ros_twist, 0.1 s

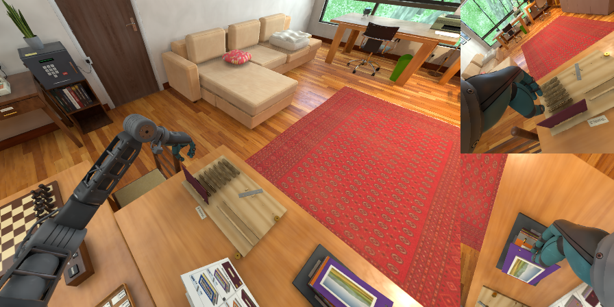R 369 -415 106, 55 75 -38, -16 -35 -92, 0, tips 15 39 124, 23 51 125, 6 52 124, -10 43 56. L 593 359 287, -1 -1 -100, -90 44 0, 20, tips 15 -30 124, 24 -65 126, 6 -64 125, -10 -41 66. Base. Camera 233 28 817, 62 24 -75, 36 -93 0

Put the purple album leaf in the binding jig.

right_twist: {linear: {x: 0.003, y: 0.003, z: -0.048}, angular: {x: -0.21, y: 0.05, z: 0.04}}
right_gripper: {position: 0.000}
right_thumb: {thumb_x: 0.000, thumb_y: 0.000, thumb_z: 0.000}
right_index: {index_x: 0.000, index_y: 0.000, index_z: 0.000}
right_middle: {middle_x: 0.000, middle_y: 0.000, middle_z: 0.000}
right_ring: {ring_x: 0.000, ring_y: 0.000, ring_z: 0.000}
left_twist: {linear: {x: 0.000, y: 0.000, z: 0.000}, angular: {x: 0.00, y: 0.00, z: 0.00}}
left_gripper: {position: 0.020}
left_thumb: {thumb_x: 0.000, thumb_y: 0.000, thumb_z: 0.000}
left_index: {index_x: 0.000, index_y: 0.000, index_z: 0.000}
left_middle: {middle_x: 0.000, middle_y: 0.000, middle_z: 0.000}
left_ring: {ring_x: 0.000, ring_y: 0.000, ring_z: 0.000}
cmd_vel: {linear: {x: 0.000, y: 0.000}, angular: {z: 0.00}}
